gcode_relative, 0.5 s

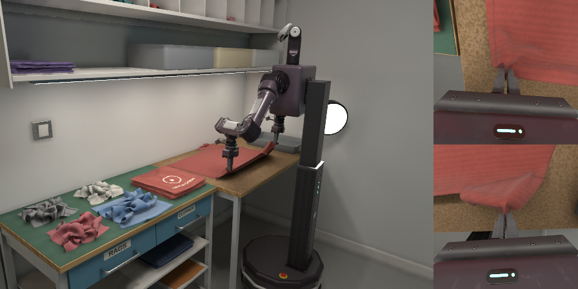R 202 -234 941, 11 -1 -99, -3 -100 0, 3. L 287 235 874, 0 0 -100, -4 -100 0, 5. Base. Camera -549 1777 1517, 50 -82 -28, -85 -52 3

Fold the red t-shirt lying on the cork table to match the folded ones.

T1 G91 G1 X70.6 Y-2.7 Z27.1 A-0.2 B-2.1 C-0.1 S0.9
T2 G91 G1 X32.4 Y-0.8 Z13.6 A0.0 B0.0 C0.0 S7.0
